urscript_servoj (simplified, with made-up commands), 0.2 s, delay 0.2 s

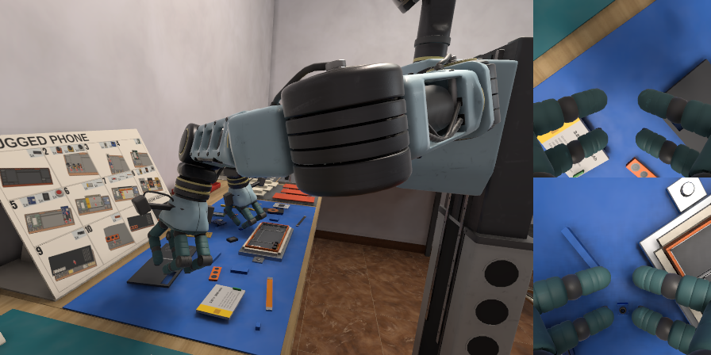R joints 75 16 -95 79 -100 93 100, 449 -72 6, -15 -22 -96, -83 56 0, 14, tips 19 -15 109, 19 15 109, -19 15 109, -19 -15 109. L joints 74 60 -88 109 -117 86 16, 477 299 54, 16 22 -96, 81 -58 0, 20, tips 19 18 109, 19 -18 109, -19 -19 109, -19 19 109. Torso joints 655. Base. Camera 238 708 326, 20 -96 -21, -97 -21 6
right: servoj([1.3092, 0.2749, -1.6638, 1.3839, -1.7462, 1.6258, 1.7398])
right: rq_move(222)
right: set_thumb([0.019, -0.015, 0.109])
right: set_index([0.019, 0.015, 0.109])
right: set_middle([-0.019, 0.015, 0.109])
right: set_ring([-0.019, -0.015, 0.109])
left: servoj([1.2937, 1.0545, -1.5315, 1.9080, -2.0339, 1.4941, 0.2769])
left: rq_move(209)
left: set_thumb([0.019, 0.018, 0.109])
left: set_index([0.019, -0.018, 0.109])
left: set_middle([-0.019, -0.019, 0.109])
left: set_ring([-0.019, 0.019, 0.109])
set_torso([0.655])
set_base([0.000, 0.000, 0.0000])

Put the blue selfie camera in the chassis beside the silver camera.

right: servoj([1.2984, 0.2712, -1.6693, 1.3725, -1.7537, 1.6133, 1.7410])
right: set_middle([-0.019, 0.016, 0.110])
left: set_middle([-0.019, -0.019, 0.110])
set_base([0.000, 0.000, -0.0003])
